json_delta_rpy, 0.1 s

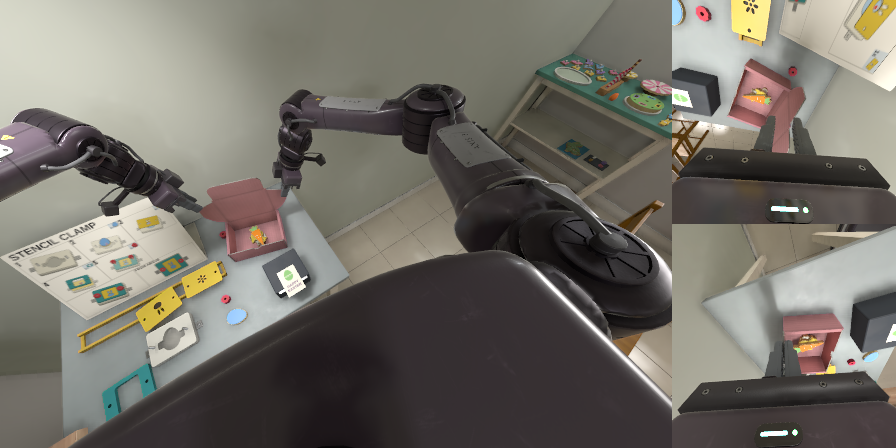R 601 -100 146, 6 34 -94, -99 16 0, 2. L 613 143 224, 9 -28 -96, 97 26 2, 24. Base. Camera 117 -31 727, 44 -24 -86, -47 -88 0

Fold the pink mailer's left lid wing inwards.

{"right": {"position": {"x": 0.4, "y": -0.2, "z": -0.3}, "grip": 0.04}, "left": {"position": {"x": 9.6, "y": 4.5, "z": -2.4}, "rotation": {"roll": 0.8, "pitch": 0.3, "yaw": -5.3}}}
